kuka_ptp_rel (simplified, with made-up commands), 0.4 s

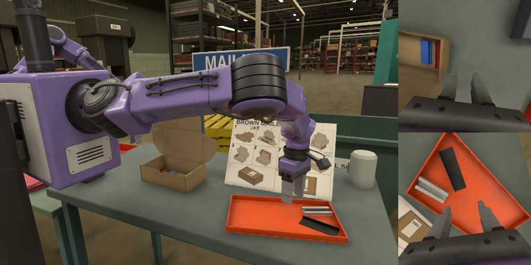R joints 134 74 20 91 -57 -75 -49, 456 -514 82, 0 1 -100, -97 24 0, 56. L joints 141 25 23 115 -31 -48 54, 456 177 153, 0 -10 -99, -3 99 -10, 30. Torso joints 833. Base. Camera -247 -694 476, 78 57 -27, 58 -81 -4

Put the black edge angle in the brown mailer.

R: PTP_REL {A1 -4.02, A2 -0.11, A3 1.52, A4 -9.32, A5 4.07, A6 0.46, A7 -16.96}
L: PTP_REL {A1 0.06, A2 0.13, A3 -0.09, A4 0.09, A5 -0.06, A6 0.04, A7 -0.07}
